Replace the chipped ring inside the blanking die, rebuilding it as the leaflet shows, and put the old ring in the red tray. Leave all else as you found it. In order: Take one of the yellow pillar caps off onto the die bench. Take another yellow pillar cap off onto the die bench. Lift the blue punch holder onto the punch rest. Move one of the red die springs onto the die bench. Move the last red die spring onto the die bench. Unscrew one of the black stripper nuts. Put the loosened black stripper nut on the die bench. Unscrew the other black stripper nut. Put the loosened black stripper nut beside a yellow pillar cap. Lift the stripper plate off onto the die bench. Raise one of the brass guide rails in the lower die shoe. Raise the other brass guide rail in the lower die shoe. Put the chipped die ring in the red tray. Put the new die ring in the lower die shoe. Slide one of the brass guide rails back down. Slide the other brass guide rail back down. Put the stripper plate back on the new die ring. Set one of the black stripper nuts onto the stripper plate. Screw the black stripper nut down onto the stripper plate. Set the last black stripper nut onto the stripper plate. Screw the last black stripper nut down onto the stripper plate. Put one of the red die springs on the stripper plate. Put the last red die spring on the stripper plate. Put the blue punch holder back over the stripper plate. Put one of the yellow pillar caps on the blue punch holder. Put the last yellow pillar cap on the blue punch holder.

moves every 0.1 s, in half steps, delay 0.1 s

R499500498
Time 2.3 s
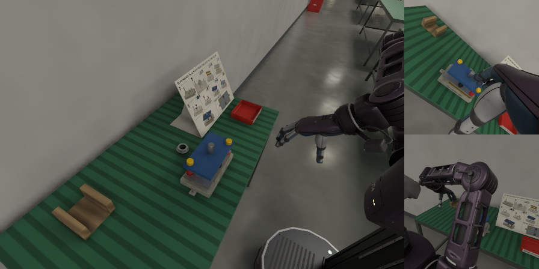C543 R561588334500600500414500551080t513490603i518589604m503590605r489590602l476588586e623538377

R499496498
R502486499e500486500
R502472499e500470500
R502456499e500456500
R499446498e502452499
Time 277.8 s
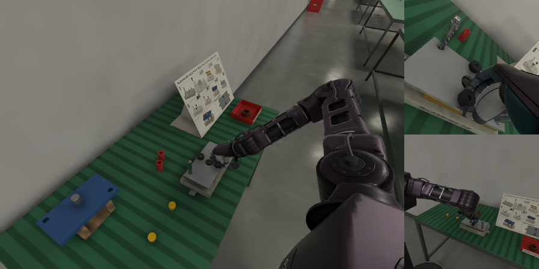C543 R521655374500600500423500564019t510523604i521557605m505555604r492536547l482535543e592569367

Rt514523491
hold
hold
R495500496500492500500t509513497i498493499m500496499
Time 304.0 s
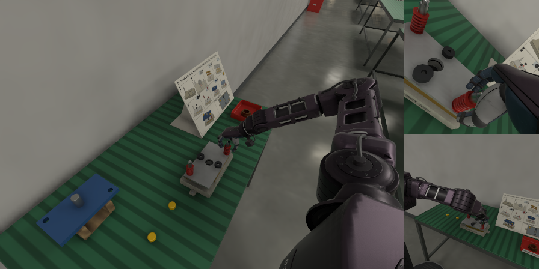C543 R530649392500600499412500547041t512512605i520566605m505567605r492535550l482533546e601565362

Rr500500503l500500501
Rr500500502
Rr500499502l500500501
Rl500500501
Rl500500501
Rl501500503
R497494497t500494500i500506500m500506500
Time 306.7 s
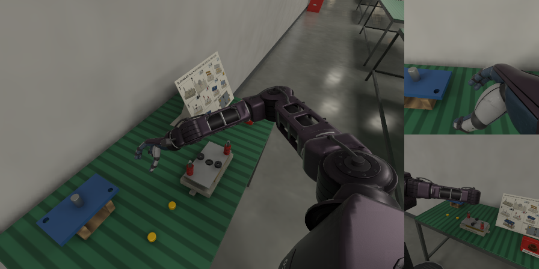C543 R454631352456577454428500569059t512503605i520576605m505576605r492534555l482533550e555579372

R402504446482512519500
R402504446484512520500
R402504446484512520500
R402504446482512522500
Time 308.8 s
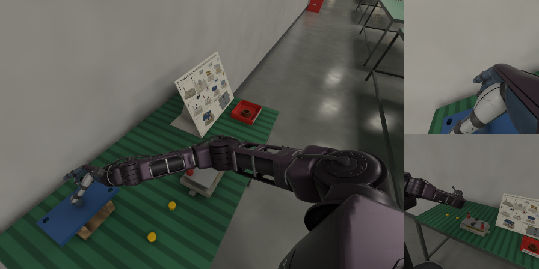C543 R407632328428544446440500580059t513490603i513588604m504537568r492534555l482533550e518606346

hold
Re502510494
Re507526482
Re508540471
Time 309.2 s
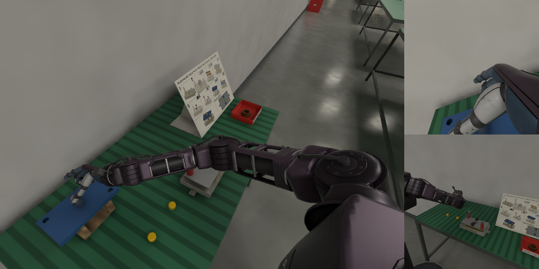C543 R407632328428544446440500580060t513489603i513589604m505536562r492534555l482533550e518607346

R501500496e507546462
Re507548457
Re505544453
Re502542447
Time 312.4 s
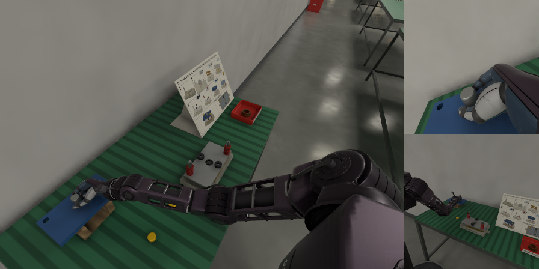C543 R406647326427544448442500581012t513522605i513556605m505536563r492534556l482533550e517626316

Rt500505500i500495500
Rt499499500i500495500
Ri500495500
Rt500511497i501492497m500500499
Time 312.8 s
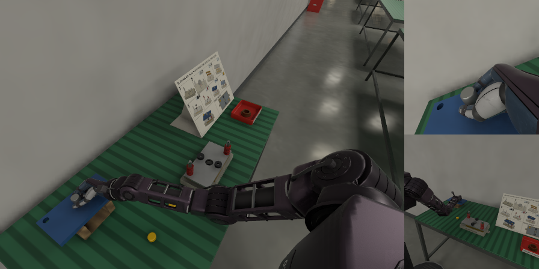C543 R406647325427544448442500581008t513523605i513552606m505536563r492534556l482533550e517626316

Rt502526491i504478490m500500497r500500498l501500498
Rt503530488i505475487
Rt503530486i505474486m500500497r500500497
Rt504533483i506471482m500500497l500500498
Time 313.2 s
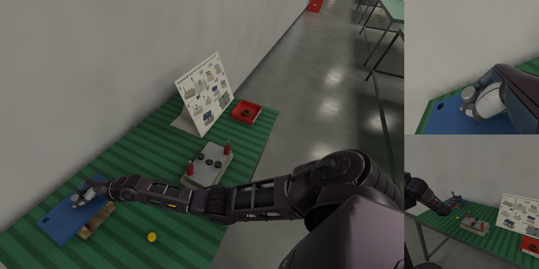C543 R406647325427544447442500581002t513527604i514548605m505537560r492533554l482533548e517626316

Rt505536480i507468479r500500498
Rt505538477i508465475m500500498r500500498l500500498
Rt506540474i509464472m500500498r500500498l500500498
Rm500500498r500500498
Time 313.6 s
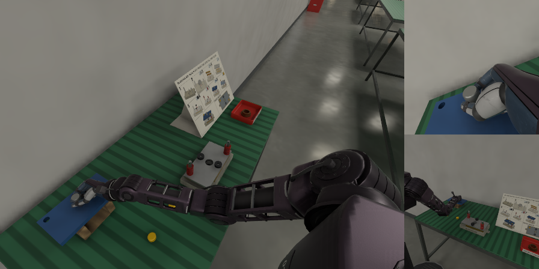C543 R406647325427544447442500581000t513530603i514546603m505538556r492533551l482533546e517626316

R503484503i508466474m500500499r500500498l500501498
R504464501m500499499r500500498
R503442500
R501422498
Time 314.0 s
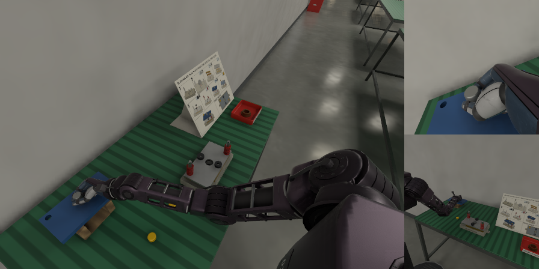C543 R406645326427544447442501581000t512531603i514545603m505540553r492533549l482534544e518627316

R510418500t508538474i508467475r499501499l500501499e500496510
R519422505e508496525
R539434516e528500548
R563448528502498501500e553504571
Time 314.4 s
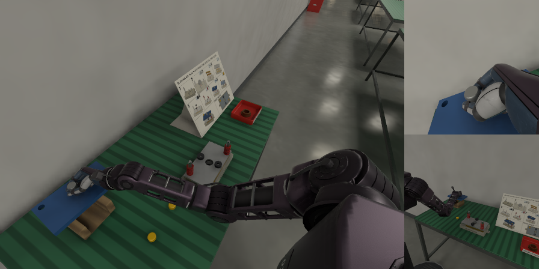C543 R408632327427544448442501581000t512531603i514544603m505540552r491534548l482535543e519627317

R585460538t508538474i508468475r500501499e573508578
R598464544502496501500e584508571
R604466546e589504562
R606464547e593498560
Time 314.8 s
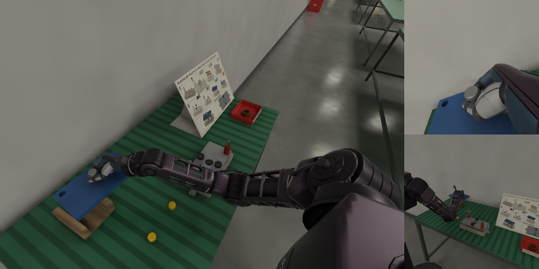C543 R424625335427543447441500581000t513531603i514544602m505540552r491535547l482535543e531629330

R603466548502496501500e593490560
R603466548e597482558
R605466549i508469477r500501500e601474556
R606466550503498500500e605464555
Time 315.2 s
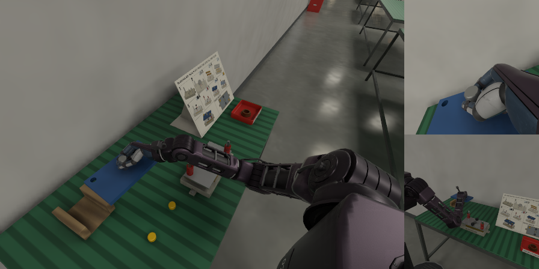C543 R443620344428543446440500580000t513531603i514544602m505539552r491535547l482535543e550628340

R606466550503496500500e608454551
R606466550e610444548
R605464549502496501500e611432544
R605464549e613422538
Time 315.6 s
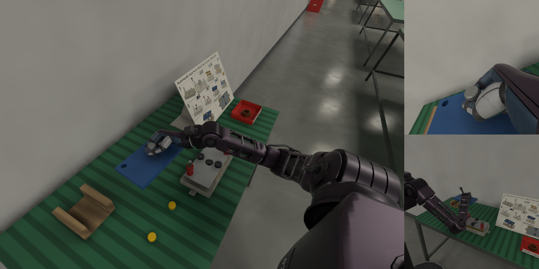C543 R464616354429543445439499579000t513531603i514544602m505539552r492536547l482535543e570621349

R605466549e611414528
R601472546502498501500
R594478543
R587484542503498500500
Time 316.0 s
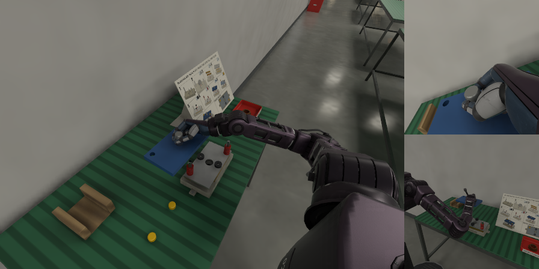C543 R483611363429542444437499578000t513531603i514544602m505539552r492536547l482535543e592606354

R577500539503498500500
R572522535
R570540534
R575550538503498500500
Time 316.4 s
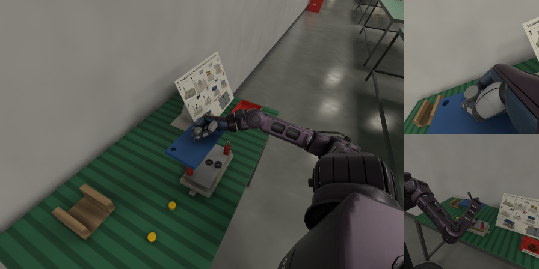C543 R498614371430542443436498577000t513531602i514544602m505539552r492536547l482535543e603604349

R566552533
R546550522
R522536510t508538473i508469478
R507516503
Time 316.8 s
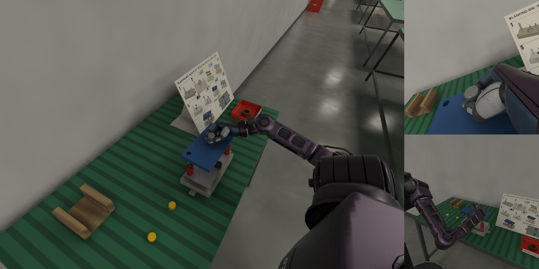C543 R509625376430542442436498577000t513531602i514544602m505539552r492536547l482535543e605612340

hold
hold
hold
hold
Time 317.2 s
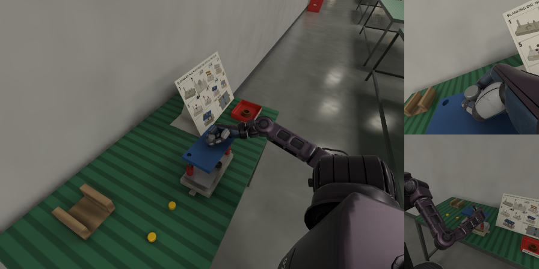C543 R509627377430543443436498577000t514532602i514544602m505539552r492536547l482535543e604613339

hold
R503492497
R505490497
hold
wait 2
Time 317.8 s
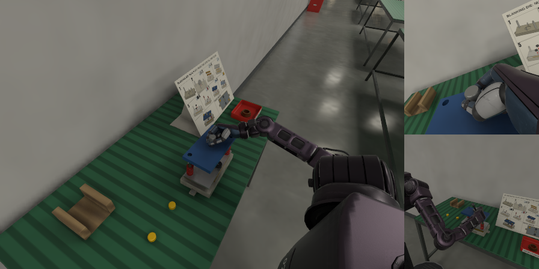C543 R510627376430543443436498577000t514532602i514544602m505539552r492536547l482535543e605613339

hold
R500496497501496498500
R500500497501492498500
R498504496501492498500
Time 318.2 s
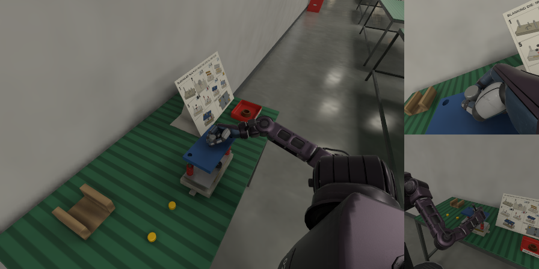C543 R509627376431543442435498576000t514532602i514544602m505539552r492536547l482535543e605613339

R500508497501494498500
R500510497
R501512498
R501508496
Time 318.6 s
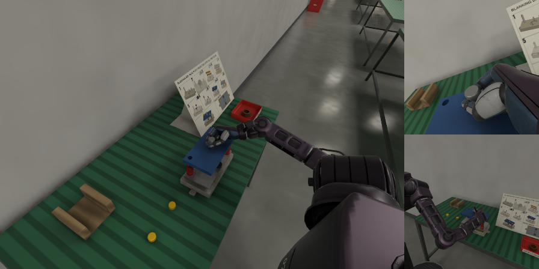C543 R509630376433543439432498573000t514532602i514544602m505539552r492536547l482535543e603614339

hold
hold
hold
R503496500501498498500
R503500500
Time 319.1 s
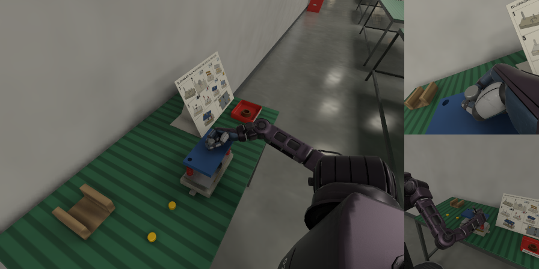C543 R509632376433543439432498573000t514532602i514544602m505539552r492536547l482535543e602615339

R503504500
R501504498
R503502497
hold
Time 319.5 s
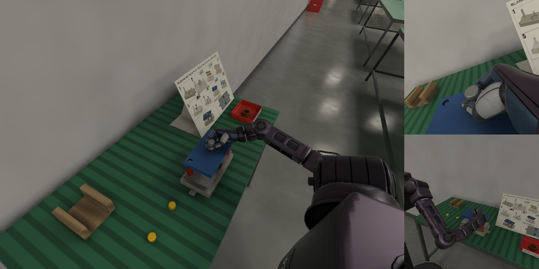C543 R509633376434543438431498573000t514532602i514544602m505539552r492536547l482535543e601616339

hold
R501492498
hold
R501496498
R501504498
R501510498
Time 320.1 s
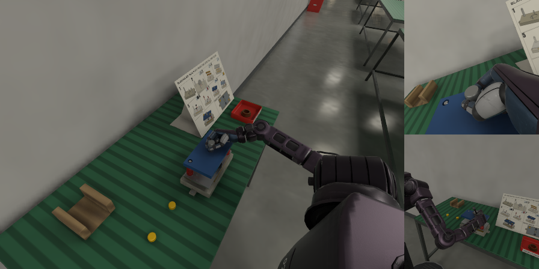C543 R509634376434543438431498573000t514532602i514544602m505539552r492536547l482535543e601616338

R501510498
R503504497
R503498497
hold
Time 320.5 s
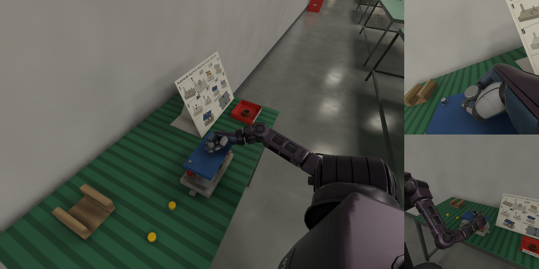C543 R509637376434543438431498573000t514532602i514544602m505539552r492536547l482535543e600618338

hold
R501502498500500500500t503522489i503483491m500499501
R504502501t499500500i500499500m500500501
R506500502t500498500i500502500
